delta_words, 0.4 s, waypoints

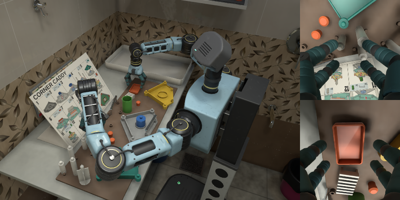R -53 841 1203, 0 100 0, 96 0 -29, 67, tips 19 -42 131, 19 42 131, -19 42 131, -19 -42 131. L -211 766 742, 1 100 1, -57 1 -82, 34, tips 19 25 131, 19 -25 131, -19 -25 131, -19 25 131. Base. Camera 904, 3 63 78, 100 -4 0

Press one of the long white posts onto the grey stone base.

R right 0 open 1t500500500i500500500m500500500r500500500 L left 19 down 7 near 14 tipnear 1 cw 7 tipleft 1 close 1i500500500m500500500r500500500 B500500500
